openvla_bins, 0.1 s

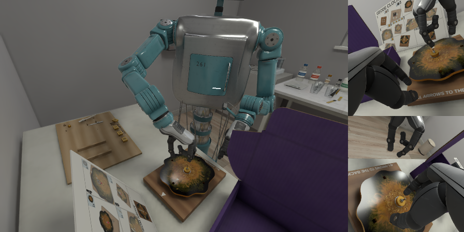R 23 136 559, -5 87 50, 94 21 -27, 27, tips 15 19 125, 15 78 126, 7 44 74. L 171 140 597, -38 86 35, 34 -22 92, 5, tips 15 -32 124, 16 -61 125, 6 -44 75. Base. Camera 1288, 5 -86 -50

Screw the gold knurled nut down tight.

132 126 123 128 126 127 68 128 128 128 128 128 128 128 128 128 128 128 128 128 128 128 15 128 128 128 128 128 128 128 128 128 128 128 128
